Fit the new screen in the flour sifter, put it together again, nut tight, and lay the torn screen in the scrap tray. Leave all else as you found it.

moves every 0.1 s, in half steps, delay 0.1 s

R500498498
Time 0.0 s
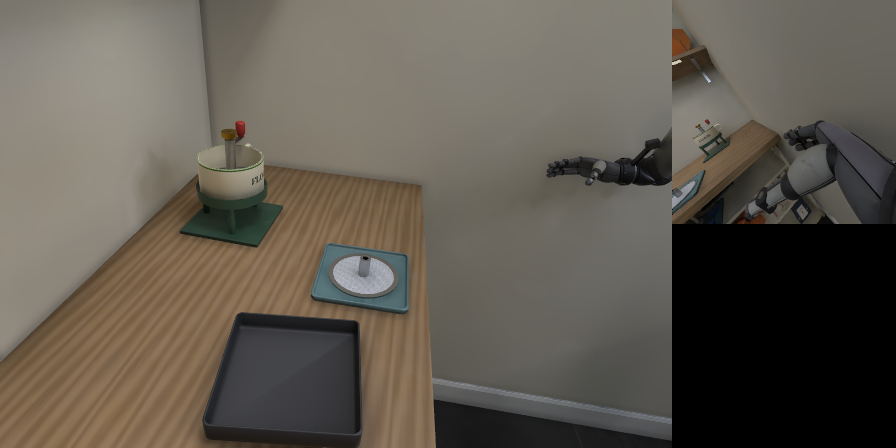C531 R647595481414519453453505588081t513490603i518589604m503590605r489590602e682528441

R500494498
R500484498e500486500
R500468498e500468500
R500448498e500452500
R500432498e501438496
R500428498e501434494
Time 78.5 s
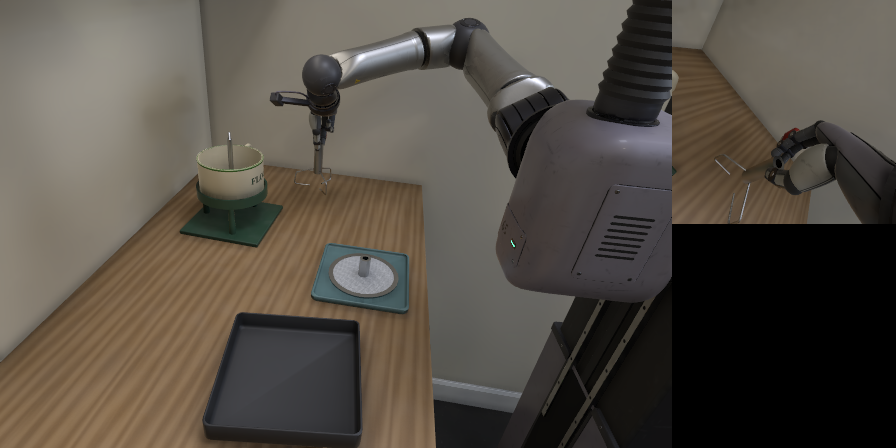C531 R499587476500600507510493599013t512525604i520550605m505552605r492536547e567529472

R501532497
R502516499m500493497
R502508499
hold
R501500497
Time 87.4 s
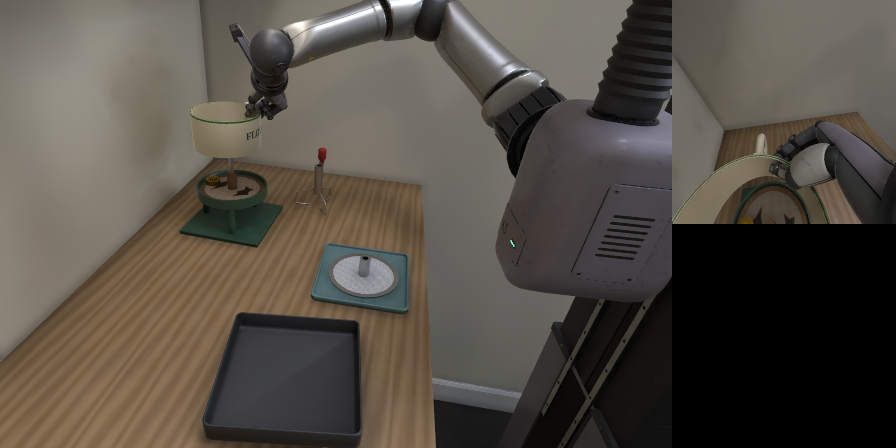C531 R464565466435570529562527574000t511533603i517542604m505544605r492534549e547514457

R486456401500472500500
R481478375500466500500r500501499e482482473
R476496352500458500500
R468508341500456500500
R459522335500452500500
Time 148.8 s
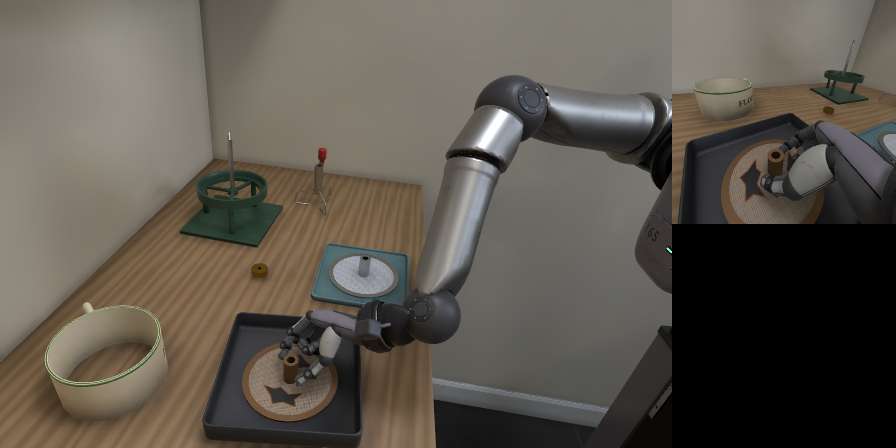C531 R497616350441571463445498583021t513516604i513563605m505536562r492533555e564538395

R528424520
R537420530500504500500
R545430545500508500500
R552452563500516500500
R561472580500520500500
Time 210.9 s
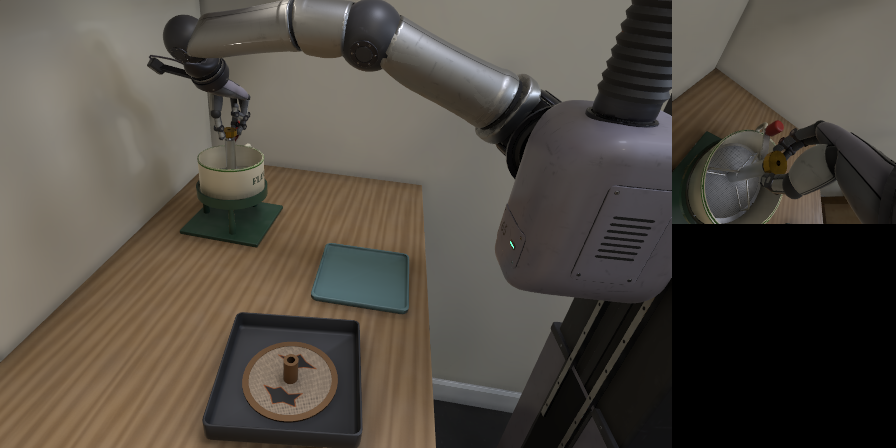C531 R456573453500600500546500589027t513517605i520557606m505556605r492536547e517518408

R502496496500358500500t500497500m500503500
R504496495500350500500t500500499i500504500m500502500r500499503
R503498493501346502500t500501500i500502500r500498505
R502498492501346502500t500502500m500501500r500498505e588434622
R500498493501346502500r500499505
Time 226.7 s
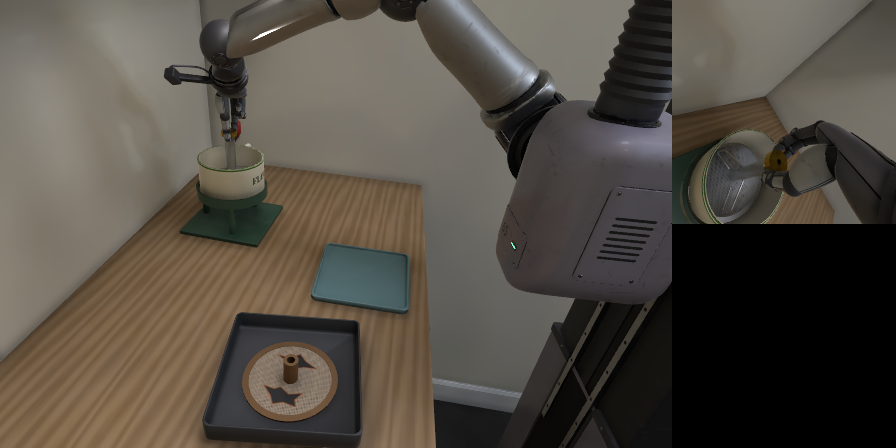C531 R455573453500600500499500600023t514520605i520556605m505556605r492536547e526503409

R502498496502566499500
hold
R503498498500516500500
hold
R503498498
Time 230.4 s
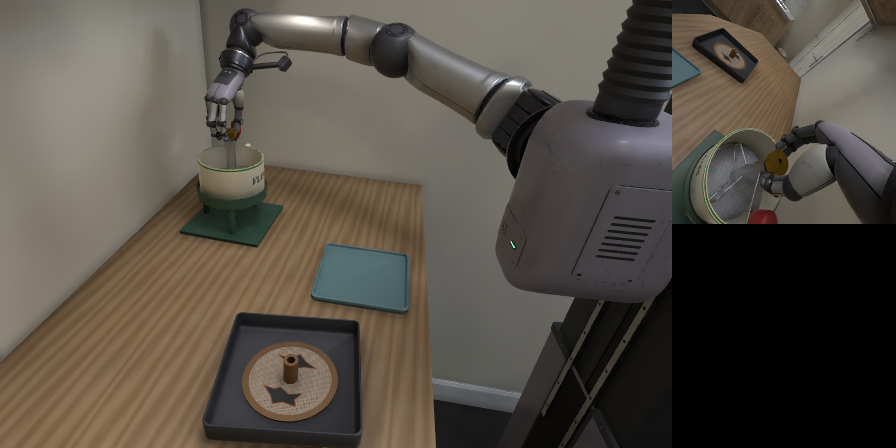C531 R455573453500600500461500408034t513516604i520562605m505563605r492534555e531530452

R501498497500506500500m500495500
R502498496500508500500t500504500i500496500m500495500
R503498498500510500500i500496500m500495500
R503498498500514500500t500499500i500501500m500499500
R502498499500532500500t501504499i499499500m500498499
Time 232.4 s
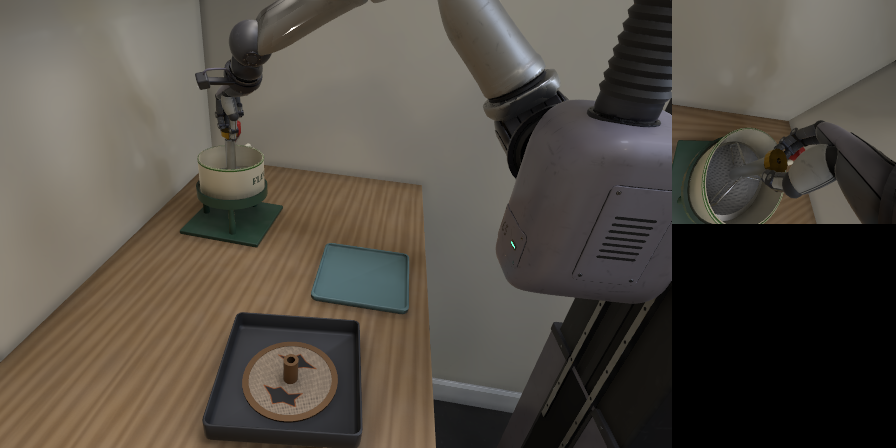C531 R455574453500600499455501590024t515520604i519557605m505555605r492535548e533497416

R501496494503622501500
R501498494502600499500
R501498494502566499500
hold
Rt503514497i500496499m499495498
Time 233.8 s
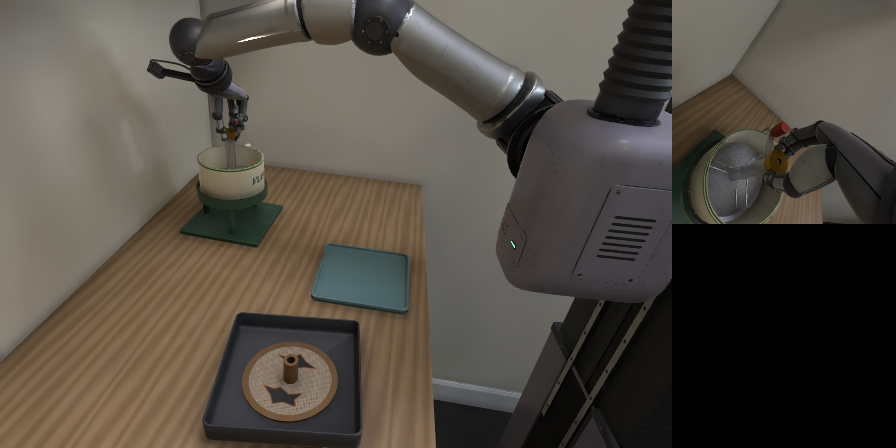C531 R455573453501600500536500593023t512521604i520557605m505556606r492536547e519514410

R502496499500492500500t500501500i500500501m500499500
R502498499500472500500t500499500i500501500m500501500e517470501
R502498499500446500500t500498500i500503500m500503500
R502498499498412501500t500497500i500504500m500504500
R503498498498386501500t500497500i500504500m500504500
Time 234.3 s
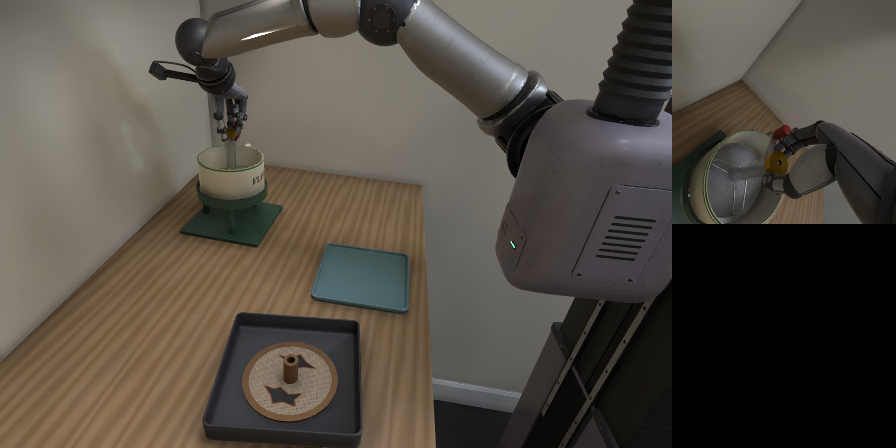C531 R455573453501600500521500598028t512518605i520559606m505558606r492536547e521511410

R505498497500368500500t500497500
R504498495500360500500e579426565
R503498493500356500500t500500499m500501500
R501498494498356501500t500501500m500502500r500499504
R501498494498356501500
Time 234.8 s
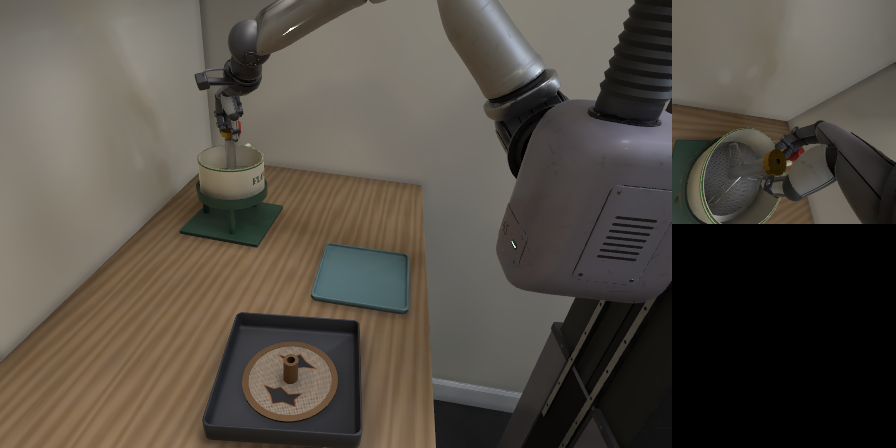C531 R455573453502600500439501579034t512515604i520562606m505562606r492536547e534496417

R500498493498356501500m500501499r500499505
R498498494499356503500r500499505
R497494499498356504500
R500494507498358504500
R502492511498358504500
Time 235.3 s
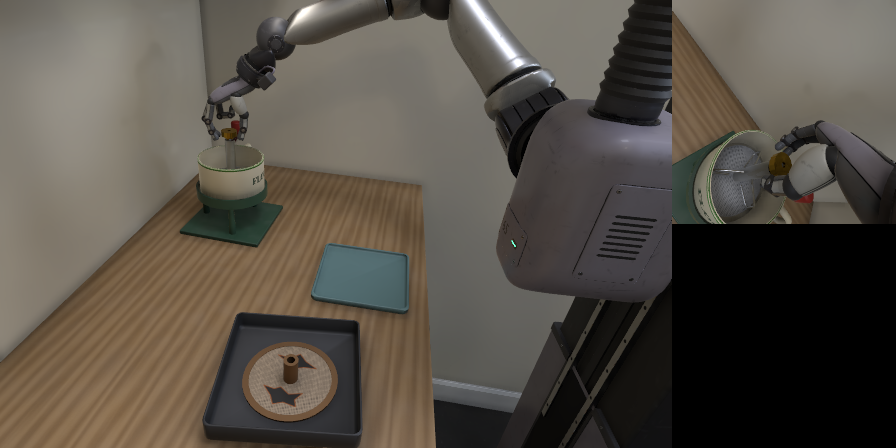C531 R455574451502600501400502496034t512516605i520562606m505563605r492534555e548505451

R505494511497358502500
R504496507497360502500
R504498502497374502500
R502500496497394502500
R503500493497430502500
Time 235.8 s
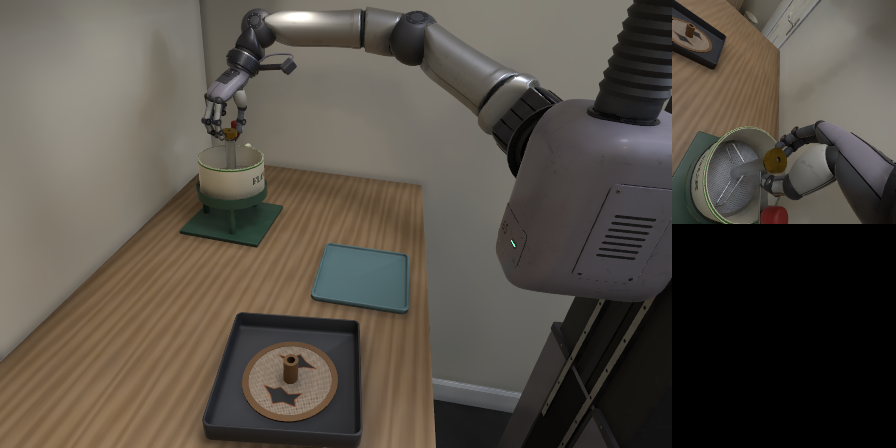C531 R455573454501600501440502420034t512516605i520562606m505563605r492534555e540526458

hold
R504498495498484501500
hold
hold
R502498499
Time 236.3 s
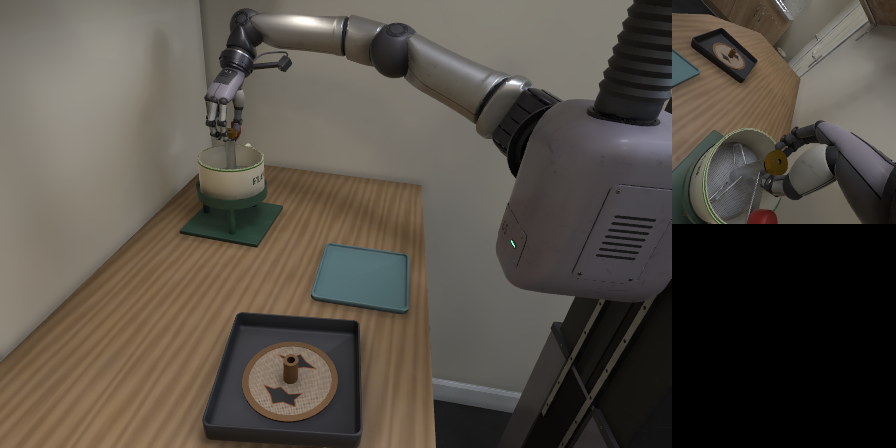C531 R455573453500600500461500408034t512516605i520562606m505563605r492534555e531530452

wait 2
R502498499502502499500t500505500i500494500m501496500
R502498496502504499500
R501498497501506502500t500505500i500494500m500496501
R503498498501506502500t500505500i500499499m500496500
R502498499501508502500t501500500m500495500
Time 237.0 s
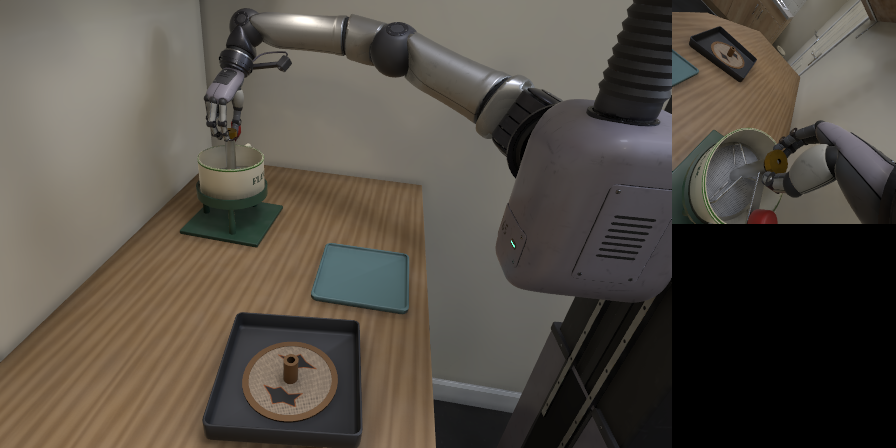C531 R455573453500600500459500409026t512519605i520558606m505559605r492534555e532530452

R503498498500514500500m500497500
R502498499500534500500t501506499i499494500m500497499
R502498499500556500500t501512497i499493499m500496498r500500498
R503498501500588500500t501516496i499492498m499494497e581466550
R502498499500612500500r500500497
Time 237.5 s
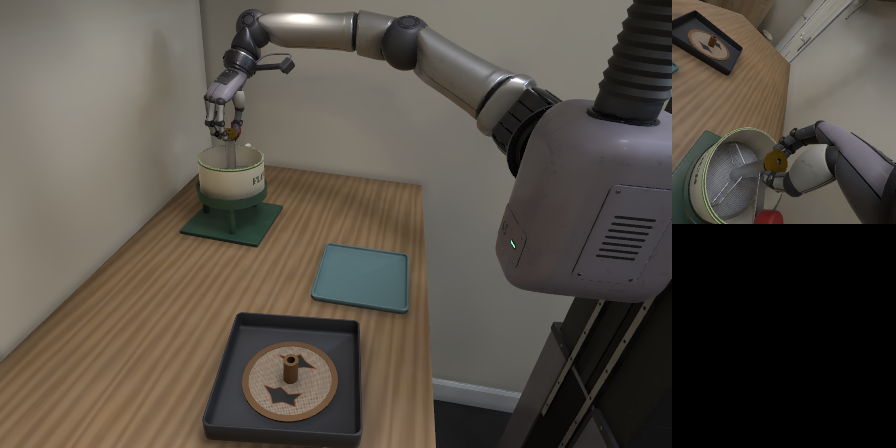C531 R455573453501600501442501418024t512521605i520557606m506558605r492534554e536528456

R503498498499630503500t502513497
R501498494499638503500i498491498m500494498r500500498
R501498494501640504500r500500498
R501498494499640503500
R502498499499640503500r500500498
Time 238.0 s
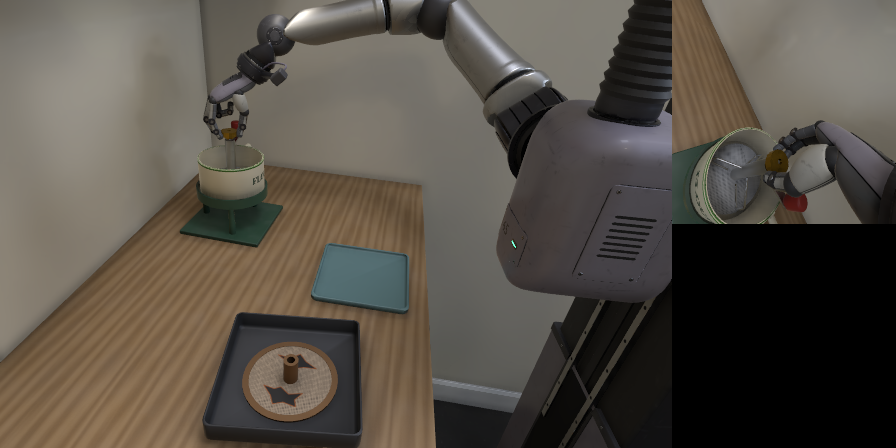C531 R455574453502600501401502489023t511521604i520556605m505557605r492534551e549514459

R503496501501642504500e437394311
R501496502502644503500t505513497r500501498
R501496502502644503500
R501496502504644502500
R502498499504644502500
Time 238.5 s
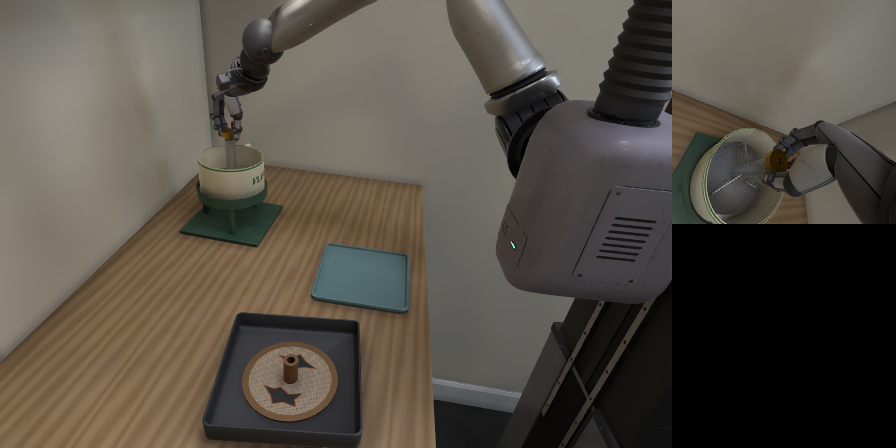C531 R455573453501600499432501573023t512521605i520556605m505556605r492535548e539495427

R501498497504642502500m500496499r499501499e418566420
R501498497503638501500
R501498497501622502500
R502498496500600500500
R502498496500566500500
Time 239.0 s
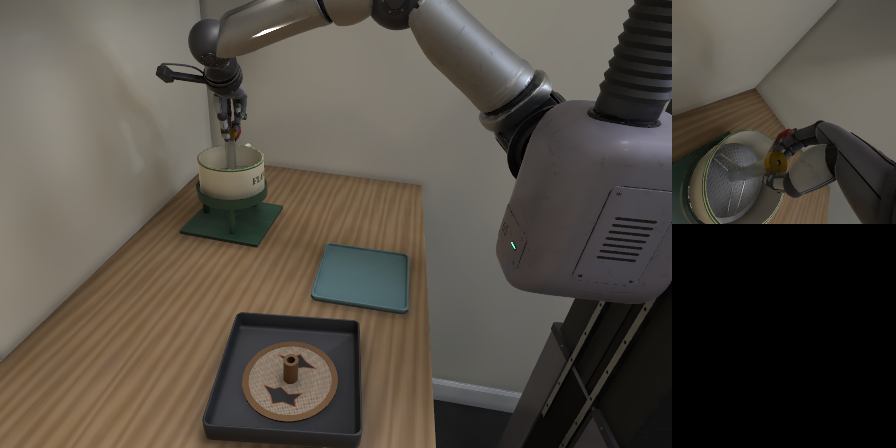C531 R455573453500600500514500599023t511520605i520555605m505556605r491536547e524506411

hold
R502498496500516500500
hold
hold
hold
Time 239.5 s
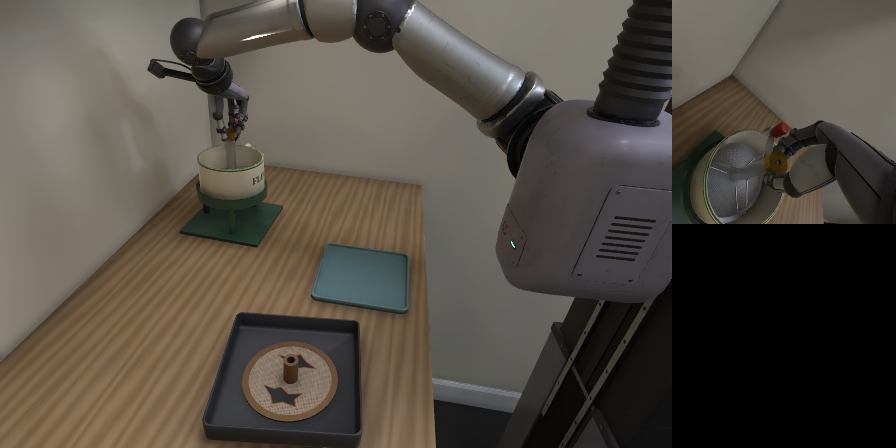C531 R455573453500600500536500593023t511520605i520555605m505556605r491536547e519514411

R502498499500498500500t503511497i499495498m500498499
R502498499500492500500t501504500i500498500m500499500
R502498499500470500500t500499500i500501500m500501500
R502498499500444500500t500498500i500502500m500502500
R502498499500412500500t500497500i500503500m500503500
R503498498500386500500t500496500i500504500m500504500e566414516
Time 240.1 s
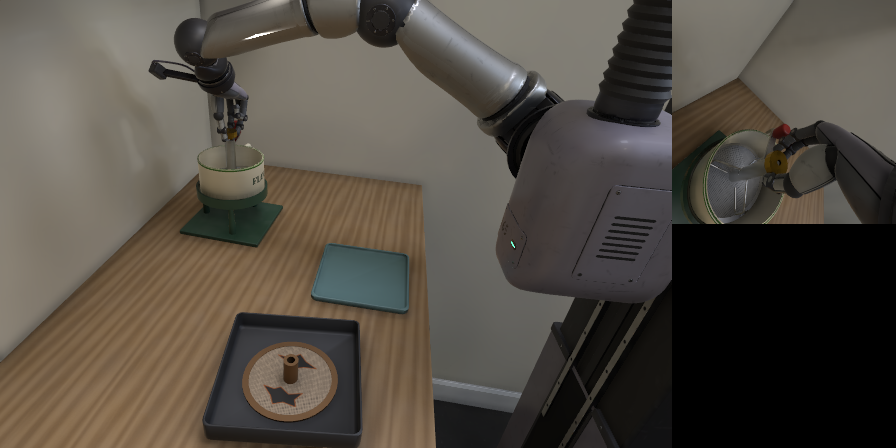C531 R455573453500600500525500597027t511518605i520557605m505558605r491536547e521511411

R503498498500370500500t501497500i500505500m500504500r500499504
R504498495500360500500t501499500
R503498493500356500500r500499505
R502498492500356500500t501501500r501499504e584476638
R500498493500356500500r501499504
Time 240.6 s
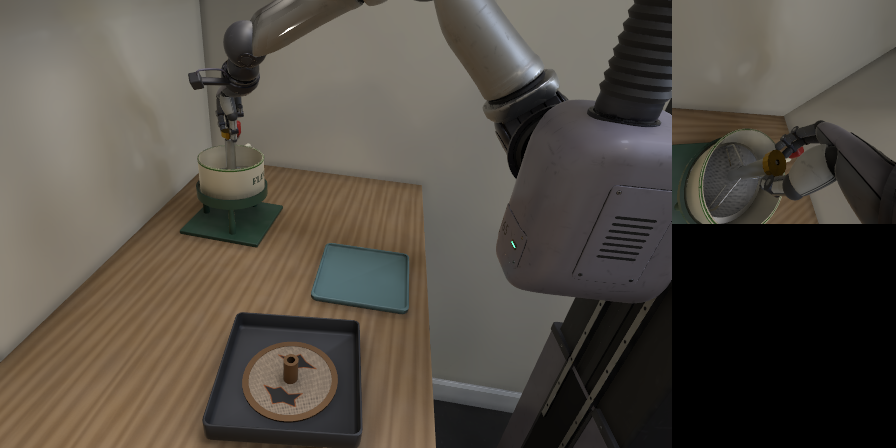C531 R455574454501600500447500585035t512515605i520563605m505562605r491535551e534496418

R500498493498356501500
R499496496498356501500
R498494501499356503500m501500500
R501494504499358503500
R501494509498358504500
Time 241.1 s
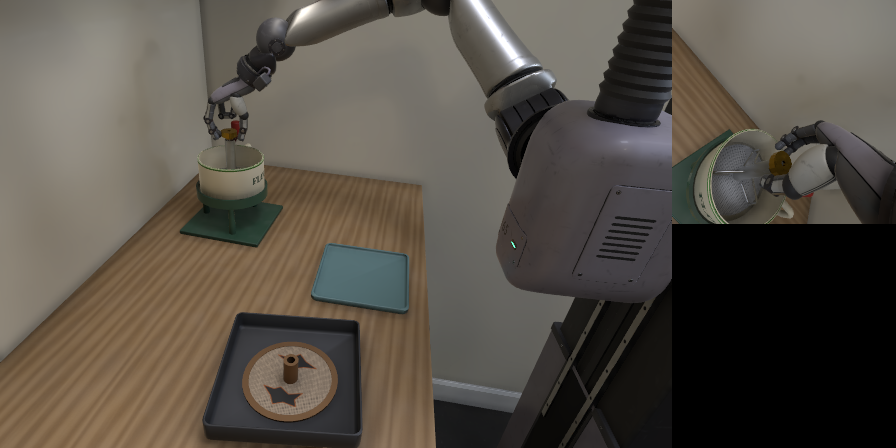C531 R455574451502600501400502505034t513516605i520563605m505562605r492534555e548506452

R504496509497358502500
R504496507497358502500
R504498502497374502500
R502498496497394502500
R501500494497430502500
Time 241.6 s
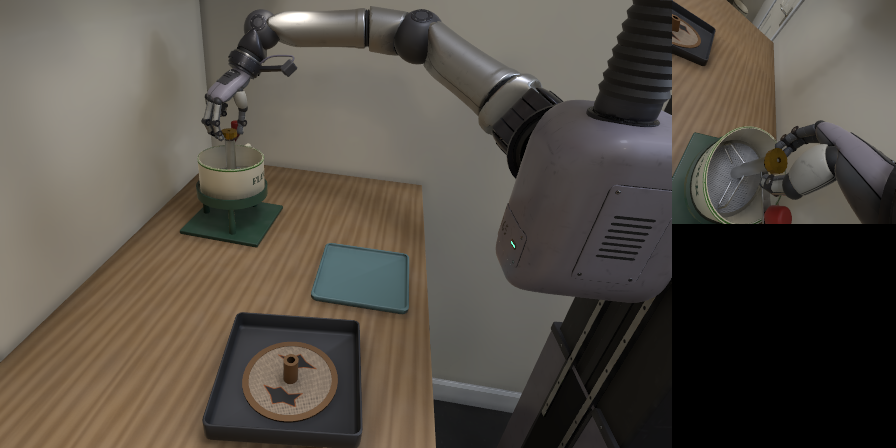C531 R455573453501600502435502424034t513516605i520563605m506562605r492534555e540526458

hold
hold
hold
R503498498
hold
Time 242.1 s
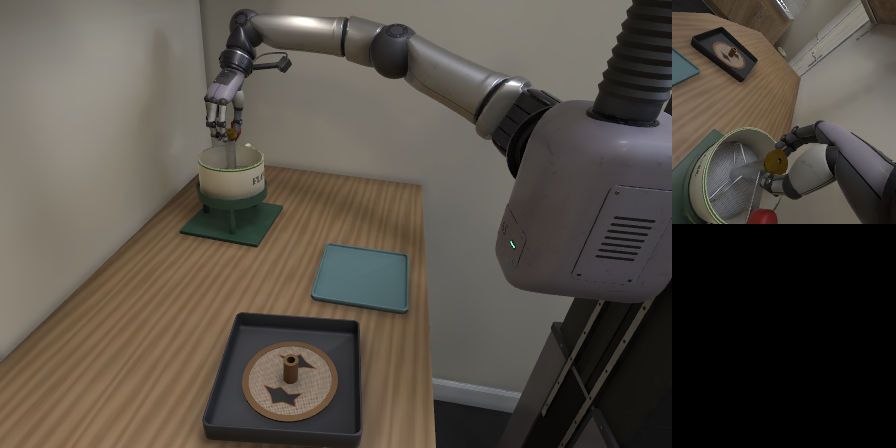C531 R455574453500600500461500408034t513516605i520563605m506562605r492534555e531531452

hold
R502498499500502500500t500505500i500496500m500496500
R502498499500504500500t500506500i500495500m500495500
R502498499500506500500t500506500i500495500m500495500
R503498498500506500500t500506500i500495500m500495500
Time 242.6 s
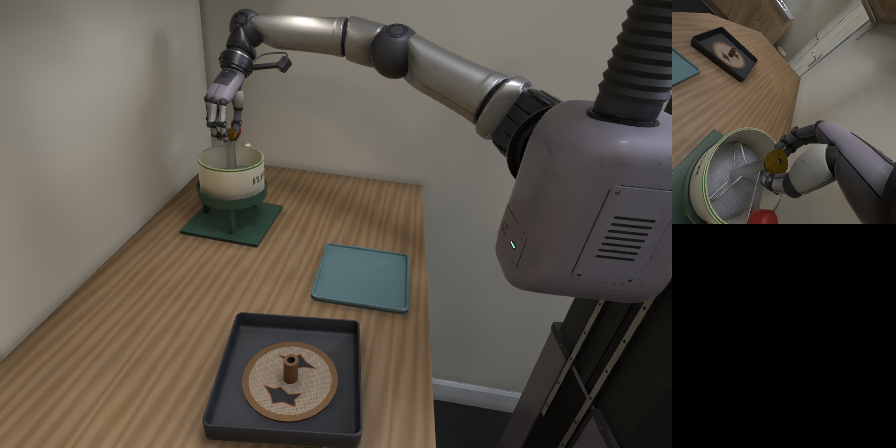C531 R455574453500600500460500408028t513519605i520560605m506559605r492534555e531531452

R503498498500508500500t500501500i499499500m500499500
R503498498500514500500t500506498i499497499m499498499
R502498499500532500500t501511497i499495499m499495498r500500498
R502498499500556500500t502514496i499494498m499494497
R502496499500588500500m500494498r500500497
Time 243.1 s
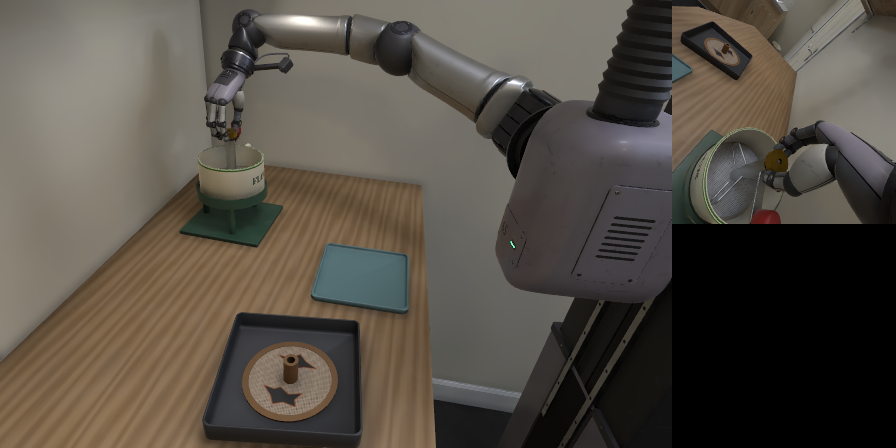C531 R455574453500600500453500412024t512521605i520558605m505558605r492534555e534529455

R503496498501614502500t502513497i499493498m500494498e590448546
R502496496501630502500r500500498
R501498494499636503500t500512497i499492498r500500498
R500498493499638503500
R501498494498640504500r500500498e493366395
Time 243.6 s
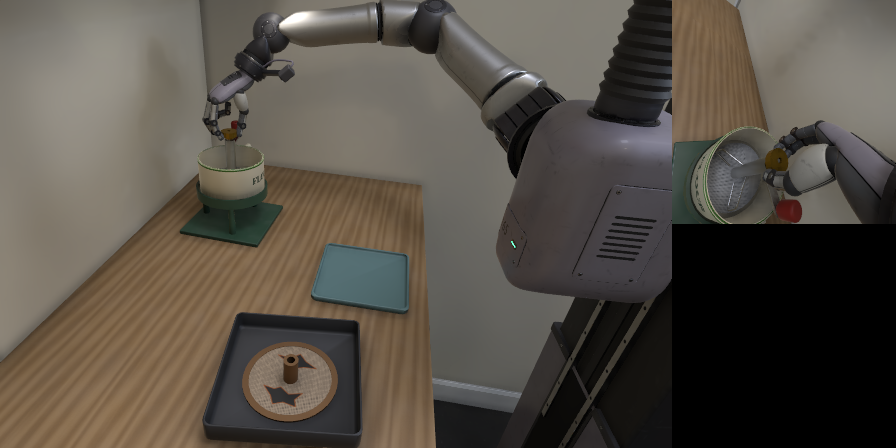C531 R455574453502600501407502463023t513522604i520558605m505557605r492534551e548519461

R502496499501642504500
R503496501501644504500t504514496i499494499r500500498
R501494502502644503500e426430309
R501494502502644503500
R501496502504644502500t504512497m500493498r500501499
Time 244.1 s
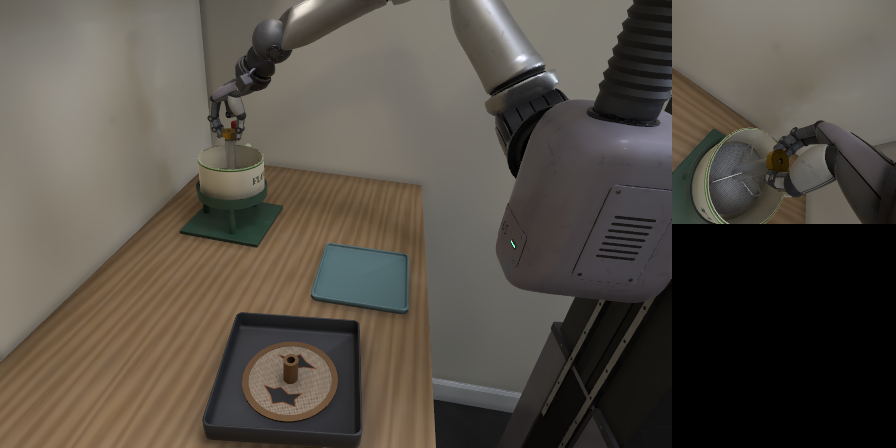C531 R455574453501600499414502551023t511523604i521558605m505558605r492534549e542496434

R500496500504642502500
R499496498503642501500e419566422
R501496497503638501500t500515497m500497499r499501499
R499498496501624502500
R501498494500600500500
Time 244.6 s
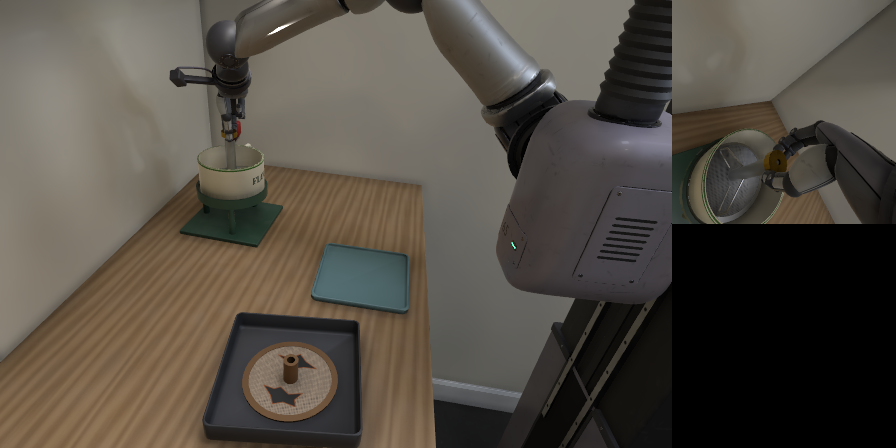C531 R455574453500600500490500600023t513520605i520556605m505555605r492535547e527503413

R502498496500566500500
R502498496500536500500t504515496i499496499m500496499r500501500
hold
hold
R503498498
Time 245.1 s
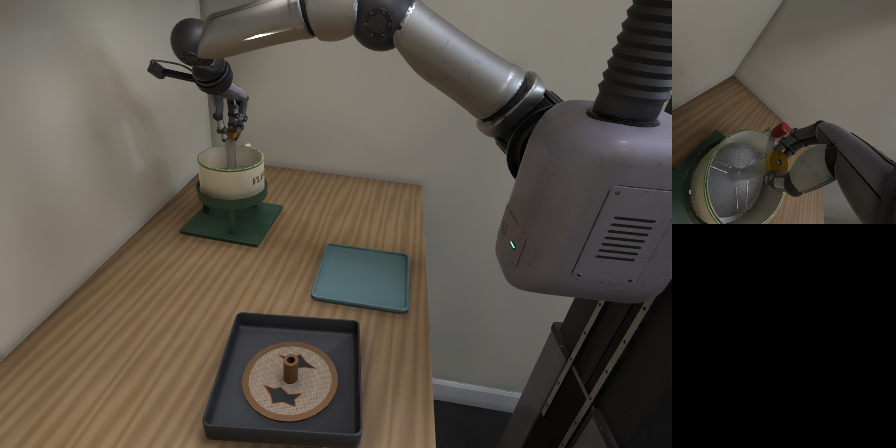C531 R455574453500600500535500594023t511521605i520556605m505556605r491536547e520513412

hold
hold
R502498499499498498500t503511498m500496499
R502498499499492498500t501504500i500498500m500499500
R502498499499470498500t500499500i500501500m500501500
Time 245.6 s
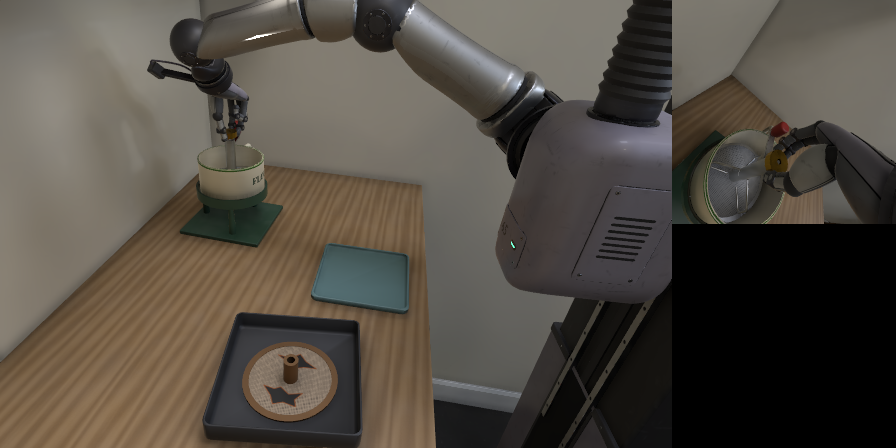C531 R455574453500600501536499593023t512521605i520557605m505556605r491536547e520514412

R502498499500444500500t500498500i500502500m500502500
R502498499500412500500t500497500i500504500m500504500e552424506
R503498498500386500500t500497500i500505500m500505500
R505498497499368498500t500497499r500499504
R504498495499360498500
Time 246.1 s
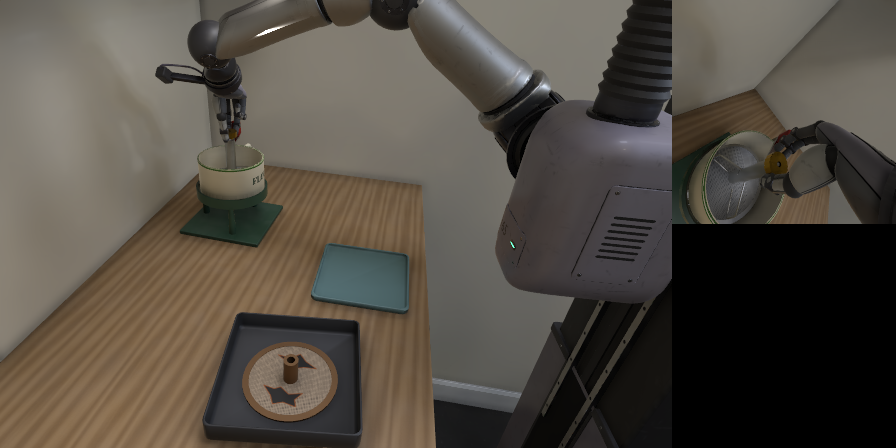C531 R455574453500600501499499600032t512516605i520560605m505560605r491536547e526504412

R503498493497356499500t500500499r500499504
R502498492498356501500r500499504e583478637
R500498493498356501500t501501500r500499504
R500498493498356501500
R499498496499356503500r500499502
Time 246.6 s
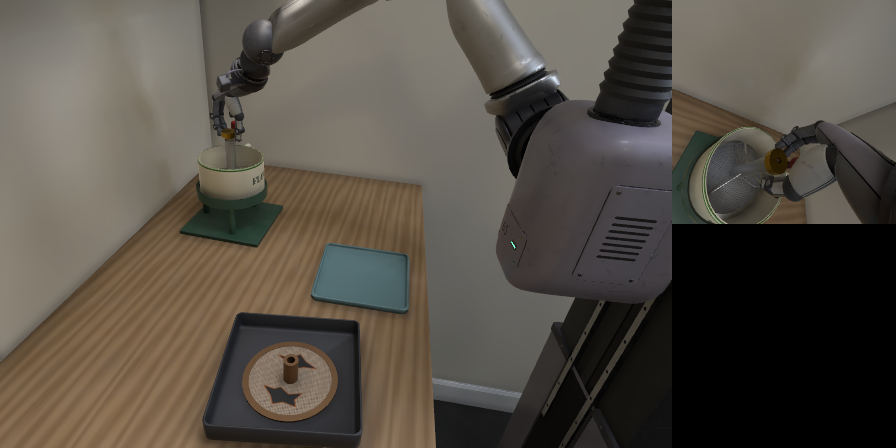C531 R455574453502600500419501559035t512515604i520562605m505562605r491534553e541496431

R500494500499356503500
R501494504498358504500
R503494508497358502500
R504496509497356502500
R504496507497358502500
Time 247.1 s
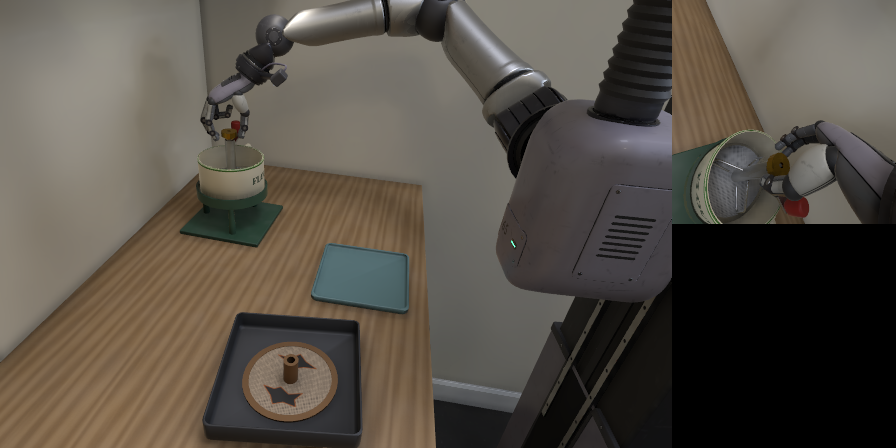C531 R455574452502600501405502469034t513516604i520562605m505562605r491533555e549517460

R503498501497372502500
R502498496497396502500
R501498494497430502500
hold
hold
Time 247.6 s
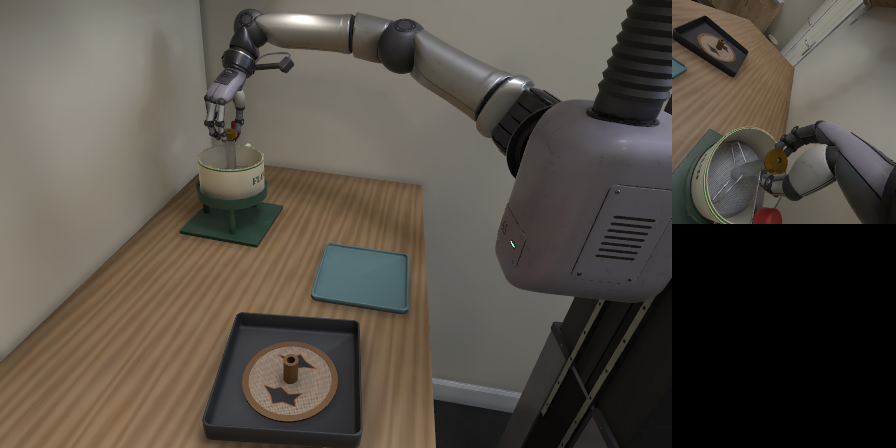C531 R455573453501600501455501411034t513516604i520562605m505562605r491533555e534530454

hold
R503498498
hold
hold
R503498498500502500500t500504500i500495500m500495500
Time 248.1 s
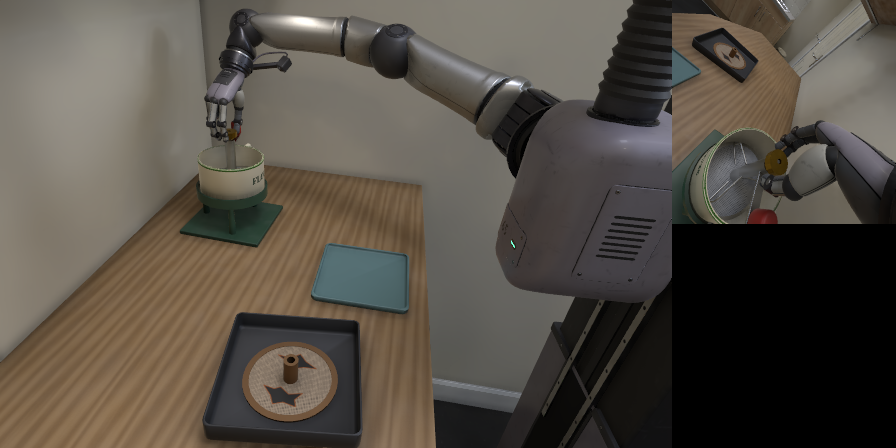C531 R455573453500600500461500408034t513516604i520562605m505562605r491533555e531531452

R502498499500504500500
R502498499500506500500t500504500i499494500m500495500
R501498497500506500500t500504500i499494500m500494500
R502498499500508500500i500499500m500499500
R502500499500514500500t500502500i500497499m500498499
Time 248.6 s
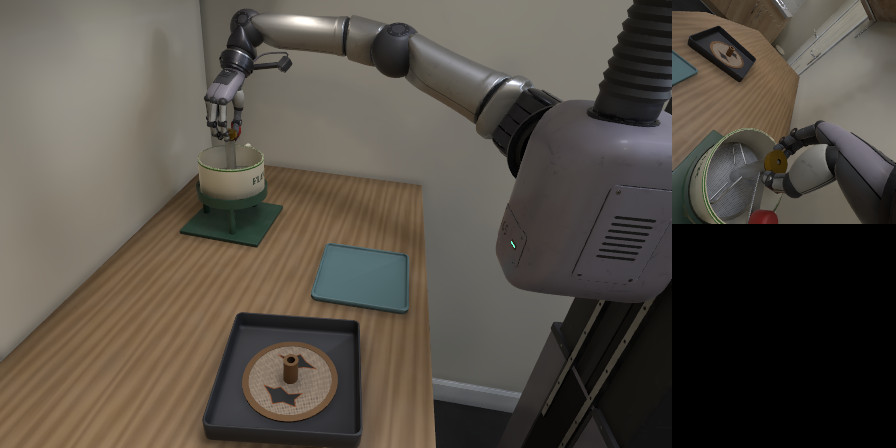C531 R455573453500600500459500409025t513519604i520557606m505557606r491533555e532530453

R502500499500534500500t501507498i499496498m500497498r500501499
R502500499501558502500t501512497i499493498m500493497r501500497
R502498499501588502500i499493498e583464553
R503498498501612502500t501510498i499493499r500500498
R503498498499630503500r500500498
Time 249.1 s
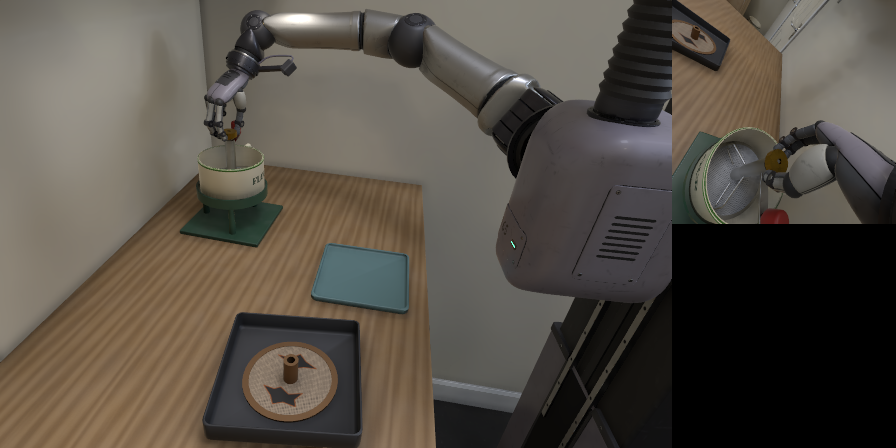C531 R455574453501600501437501422023t513521604i521557605m505557605r492534553e540527458

R502498496499638503500t501511497i498492498r500500498
R501500494499640503500r500500498
R502500496499640503500r500500498e492366397
R503498498499640503500
R504496502501642504500t504512498i499494499r500501498
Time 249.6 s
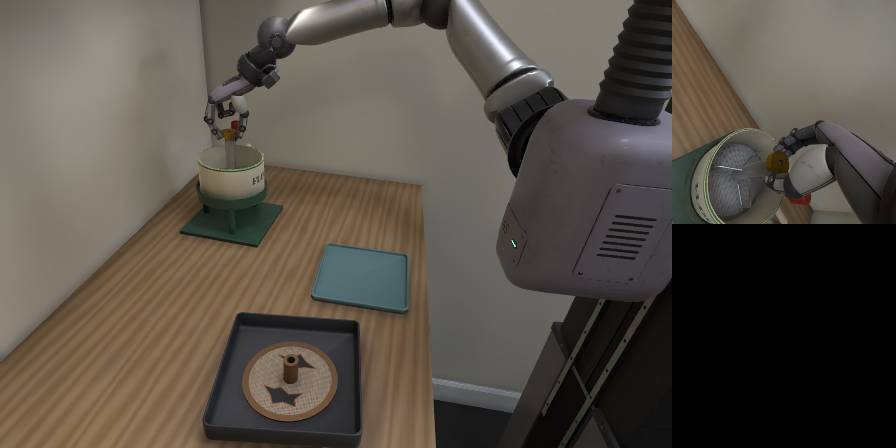C531 R455574452502600500400502507023t511521604i520556605m505557605r492534550e549509455

R504496502502644503500
R504496502504644502500e421470327
R503496501504644502500
R502498499504642502500i499491498r500501499
R502498499503642501500t501510498i499493498m500496499
